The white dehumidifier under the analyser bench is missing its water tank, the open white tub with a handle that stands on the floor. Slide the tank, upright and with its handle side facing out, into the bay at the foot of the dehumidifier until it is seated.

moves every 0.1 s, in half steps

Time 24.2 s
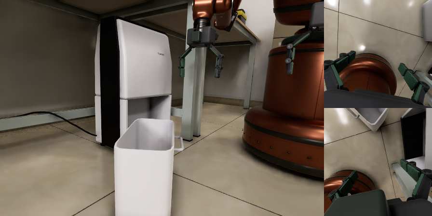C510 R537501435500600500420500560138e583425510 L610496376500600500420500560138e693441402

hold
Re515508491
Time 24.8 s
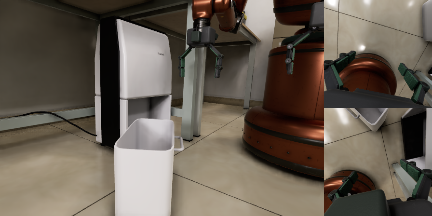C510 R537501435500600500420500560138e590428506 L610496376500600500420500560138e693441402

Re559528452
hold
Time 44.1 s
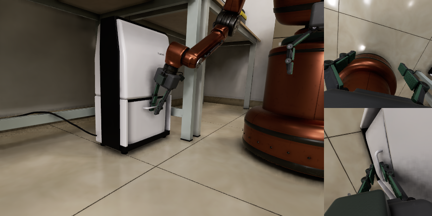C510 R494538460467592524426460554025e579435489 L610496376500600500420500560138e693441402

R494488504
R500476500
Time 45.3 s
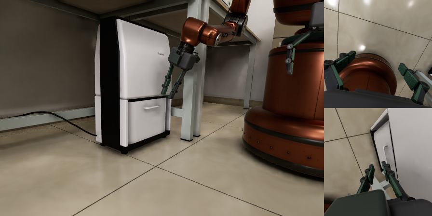C510 R509517449468592523425461554029e590435494 L610496376500600500420500560138e693441402

hold
hold
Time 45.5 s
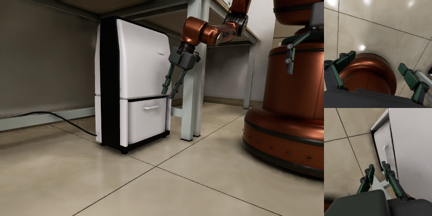C510 R509517449468592523425461554029e590435494 L610496376500600500420500560138e693441402

hold
hold
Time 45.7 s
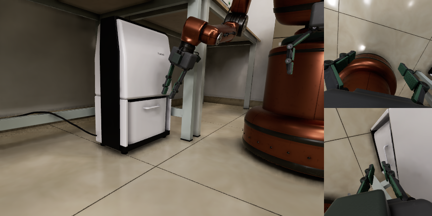C510 R509517449468592523425461554029e590435494 L610496376500600500420500560138e693441403

hold
hold
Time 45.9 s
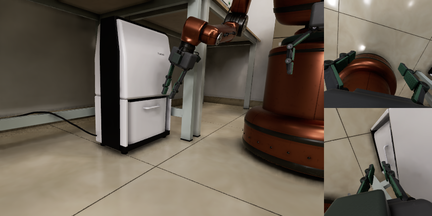C510 R509517449468592523425461554029e590435494 L610496376500600500420500560138e693441403

R500498500
hold
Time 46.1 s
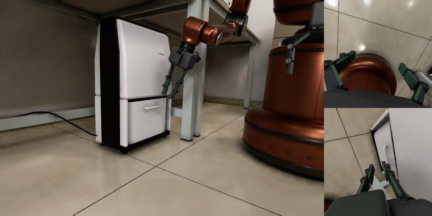C510 R509517449468592523425461554029e590435494 L610496376500600500420500560138e693441403

done
